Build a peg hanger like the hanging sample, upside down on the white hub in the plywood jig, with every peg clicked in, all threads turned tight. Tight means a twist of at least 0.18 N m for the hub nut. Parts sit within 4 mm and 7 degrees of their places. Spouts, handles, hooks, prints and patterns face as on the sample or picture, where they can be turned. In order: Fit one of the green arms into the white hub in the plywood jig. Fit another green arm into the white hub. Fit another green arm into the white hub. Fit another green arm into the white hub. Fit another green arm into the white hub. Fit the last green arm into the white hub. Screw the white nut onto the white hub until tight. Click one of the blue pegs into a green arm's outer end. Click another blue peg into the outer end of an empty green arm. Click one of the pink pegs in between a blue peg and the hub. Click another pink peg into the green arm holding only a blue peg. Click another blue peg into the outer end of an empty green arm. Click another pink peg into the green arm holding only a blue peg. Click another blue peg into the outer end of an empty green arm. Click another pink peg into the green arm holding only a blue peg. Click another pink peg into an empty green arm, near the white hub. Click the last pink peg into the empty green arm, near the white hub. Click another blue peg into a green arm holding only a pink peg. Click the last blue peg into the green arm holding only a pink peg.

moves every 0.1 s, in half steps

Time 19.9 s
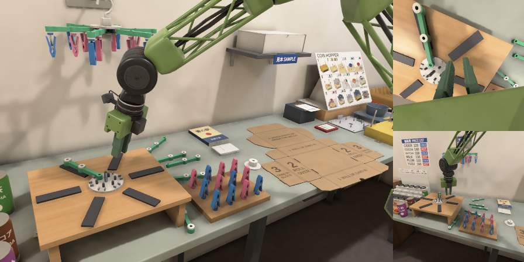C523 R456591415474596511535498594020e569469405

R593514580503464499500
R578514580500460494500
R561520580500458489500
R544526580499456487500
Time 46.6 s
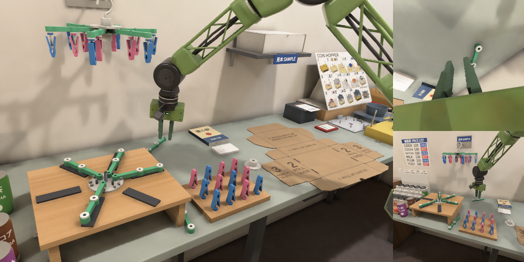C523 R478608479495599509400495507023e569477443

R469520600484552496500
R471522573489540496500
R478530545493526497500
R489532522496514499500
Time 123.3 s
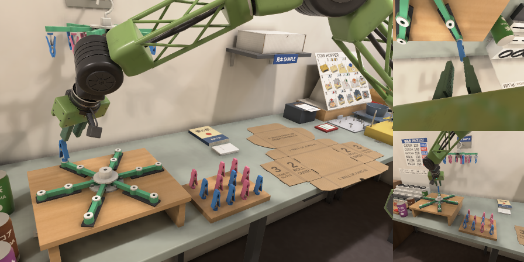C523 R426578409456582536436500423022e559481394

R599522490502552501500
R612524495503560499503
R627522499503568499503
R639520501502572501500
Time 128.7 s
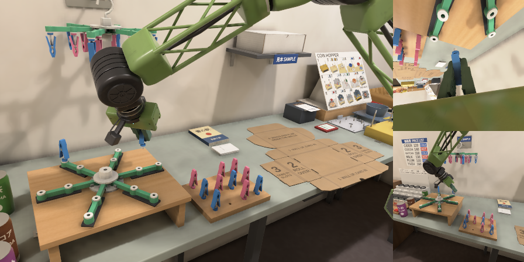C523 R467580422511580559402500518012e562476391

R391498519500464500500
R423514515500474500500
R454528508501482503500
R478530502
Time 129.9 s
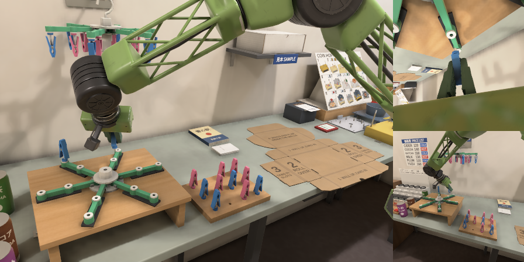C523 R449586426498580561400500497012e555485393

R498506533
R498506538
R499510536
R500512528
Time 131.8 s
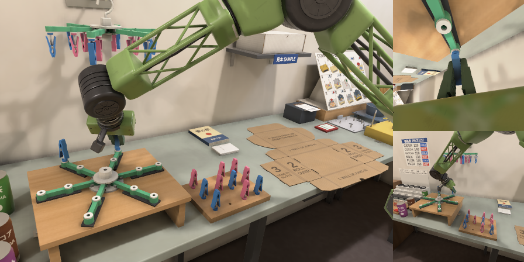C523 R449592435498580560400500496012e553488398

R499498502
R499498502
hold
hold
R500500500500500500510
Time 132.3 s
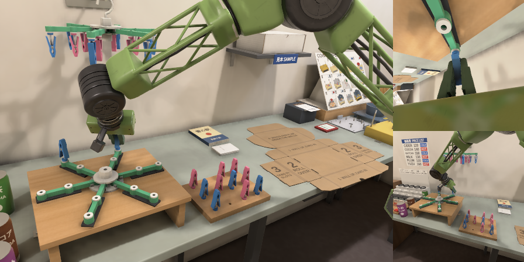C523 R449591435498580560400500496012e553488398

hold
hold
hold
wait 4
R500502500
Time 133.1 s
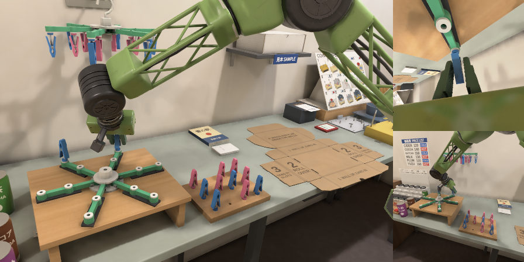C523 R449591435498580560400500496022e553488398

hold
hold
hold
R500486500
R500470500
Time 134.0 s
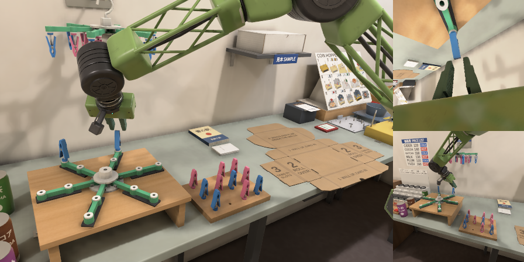C523 R450579434499580560400500500022e556483398

R555478475496538500500
R586500467493556502503
R610526466488564502500
R627542473485566505500
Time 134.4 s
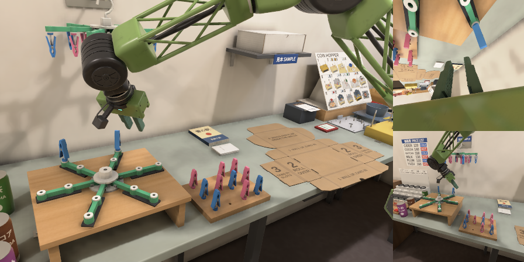C523 R466578428519583553406499535025e560478398

R634548478484564507500
R630552481484560509500
R625554483483556510500
R617554486485552511500
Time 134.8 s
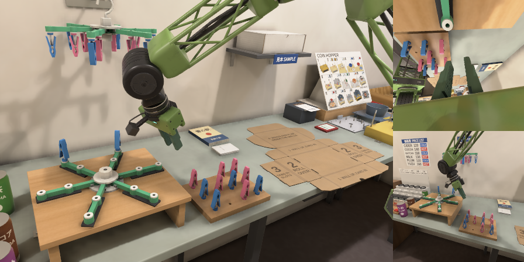C523 R494589424531590532430499572025e570468402

R588558490489540511500
R557558492493528506500
R528548494497514503500
R509534499
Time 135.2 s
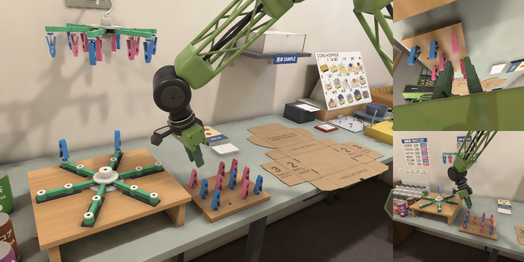C523 R507600422532593520447499585025e574465406

R500518500
hold
hold
hold
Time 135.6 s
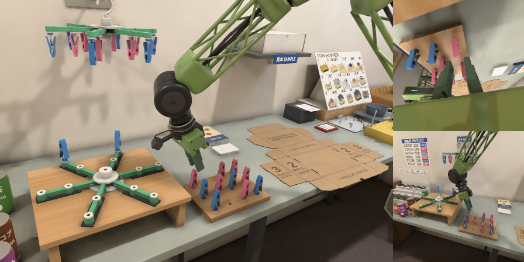C523 R508602422532593520447500585025e573466406

R500512500
R500526500
R500546500
R500558500
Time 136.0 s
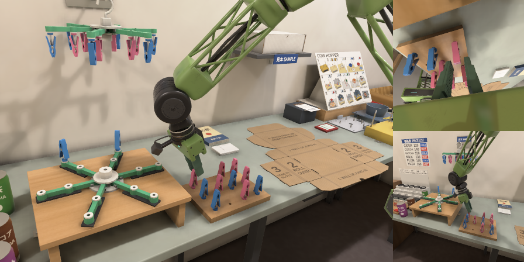C523 R508608422532593520447500585025e570468406

R500552500
R500536500
R500516500
hold
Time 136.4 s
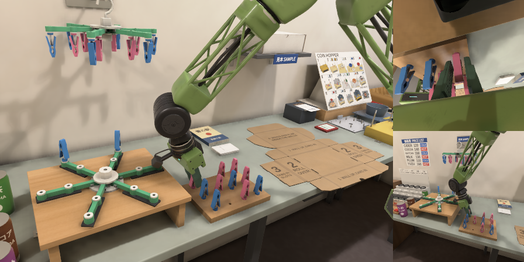C523 R508616422532593520447500585025e566472406

R500500500
R500498500500500500475
R500500500
hold
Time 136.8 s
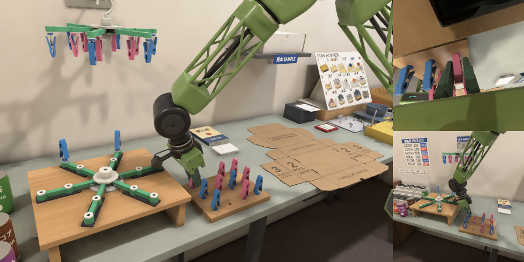C523 R507616422532593520447500585014e566472406

hold
hold
hold
hold
hold
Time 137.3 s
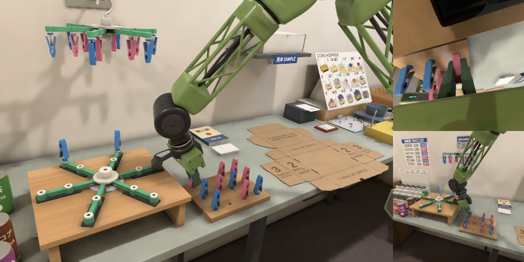C523 R508616422532593520447500585012e566472406

R500486500
R498468499500498500500
R485444500500490500500
R465424501500480500500
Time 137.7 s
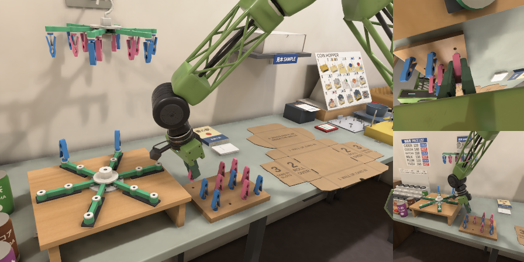C523 R505607422531593521443500582012e569469406

R435412502500464500500
R409410501501448498500
R390420495501440498500
R381428490502436501500
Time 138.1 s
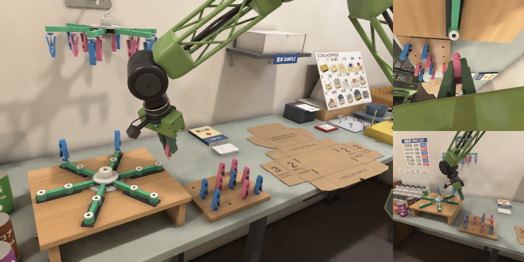C523 R485589422521593531417501555012e570468402

R372444481502434501500
R369460472501434503500
R374476470499440502500
R391488472499448502500
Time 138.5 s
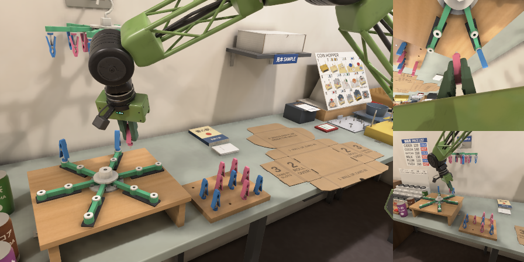C523 R459580416505593537401501513012e563475397

R419508476499460502500
R450524485499474502500
R476530495
R492530499
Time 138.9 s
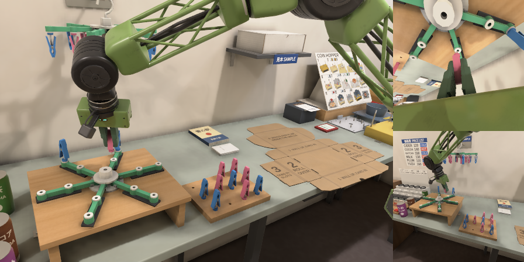C523 R449585414499593537400500497012e557482395

R500516500
R500504500
hold
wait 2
R501504509500498500500
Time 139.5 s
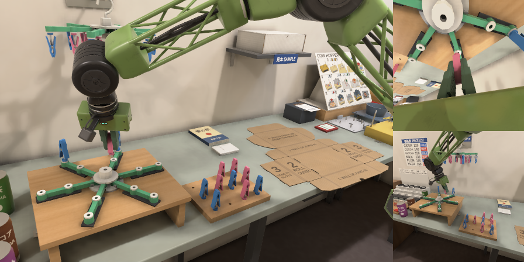C523 R449586414499593537400500497012e557483395

R499508519
R499512525
R498518521
R499518513
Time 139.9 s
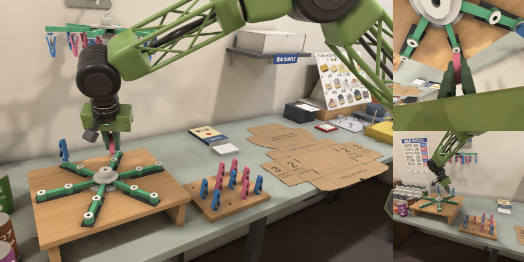C523 R449589419499593537400500496012e556484397

R500518504
R500520500
R500522500
R500526500
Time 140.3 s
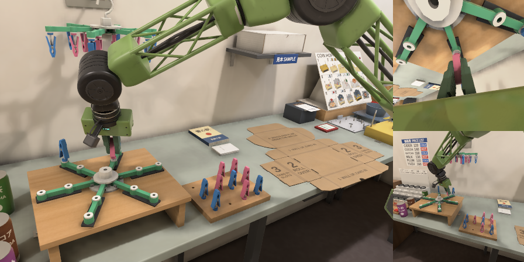C523 R449592419498593537400500496012e555485398

R500528500
hold
R500518500
R500510500
R500500500
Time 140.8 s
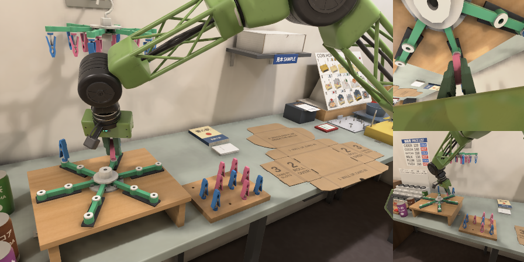C523 R449593419498593537400500496012e555485398

R500498500
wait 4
R500498500
hold
hold
hold
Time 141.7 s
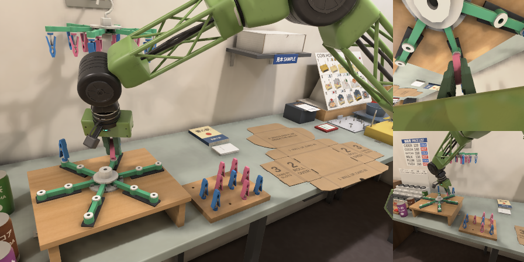C523 R449593419499593537400500496012e555485398

R500498500500500500510
hold
hold
hold
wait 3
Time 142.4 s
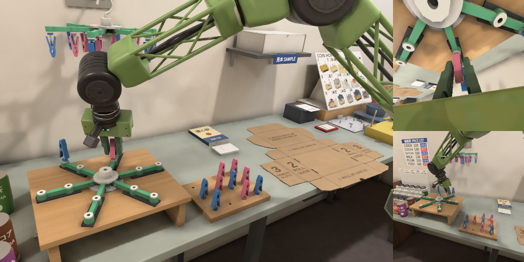C523 R449593419499593537400500496022e555485398

hold
R500502500
hold
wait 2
R500488500
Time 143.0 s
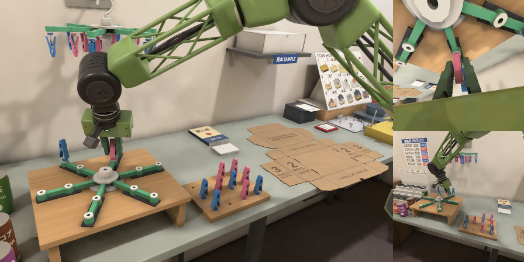C523 R449593419499593537400500496022e555485398

R500470500
R500450500
R503438499
R513436499500506500500
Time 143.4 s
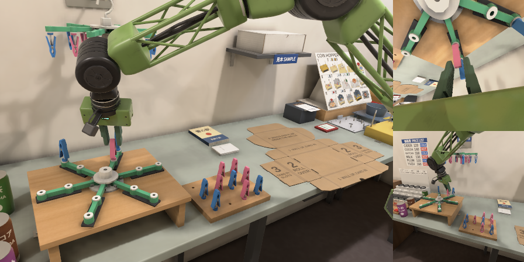C523 R449584419499593537400500496022e557482398

R530444499500514500500
R561468498500526500500
R593488498500538500503
R619504498501548498503
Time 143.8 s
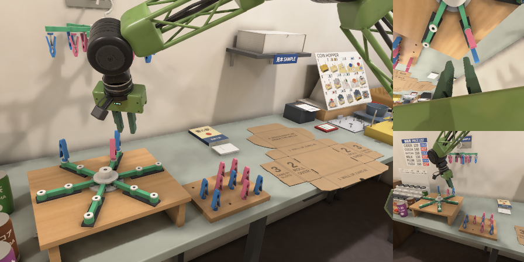C523 R462576418505593537401499515025e566473398

R632520498501554498500
R638530499500554500500
R638534499500554500500
R636538498499552497500
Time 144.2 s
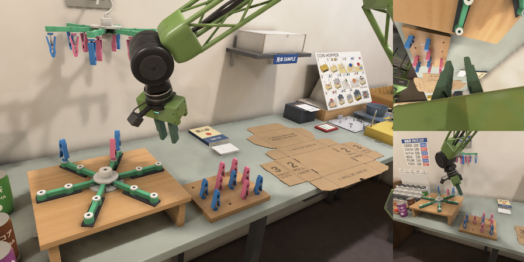C523 R491581418518593533414499552025e577461399

R632544498499550497500
R627550499498550499500
R617556499498546499500
R589560499499536497500
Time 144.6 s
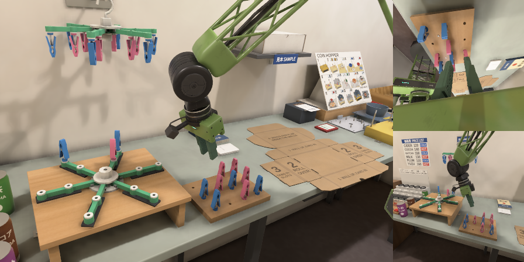C523 R518592418528593524438499578025e585455402

R557558497499524497500
R527548498501514498500
R509532499500506500500
R503516499
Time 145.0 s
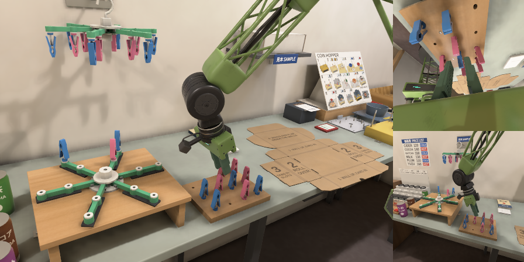C523 R525601417532593520448499585025e583457403

hold
hold
hold
R500514500
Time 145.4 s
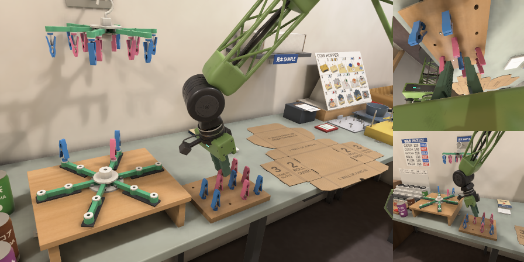C523 R526602417532593520448500585025e582457403

R500528500
R498548499
R500558500
R500552500
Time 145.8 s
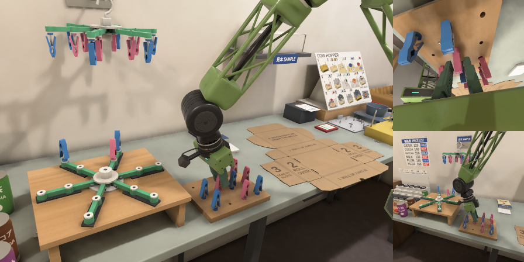C523 R526613417532593520448500585025e577462403

R500534500
R500516500
hold
hold
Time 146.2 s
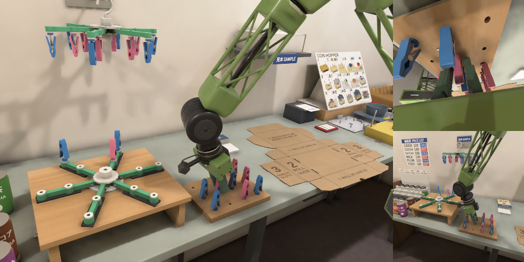C523 R526616417532593520448500585025e574464403

R500498500500500500475
hold
hold
hold
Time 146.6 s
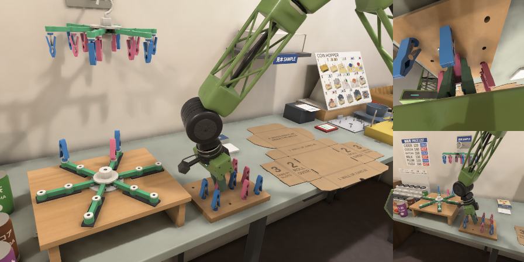C523 R526616417532593520448500585012e574464403

hold
hold
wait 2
R500486500
R497468501500496500500
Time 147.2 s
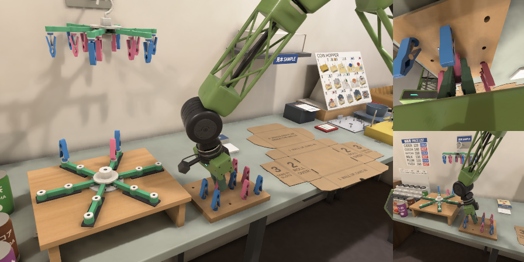C523 R526615417532593520448500585012e575464403

R484444507500486500500
R463426513501470498500
R430420509501448498500
R397428498500428500500
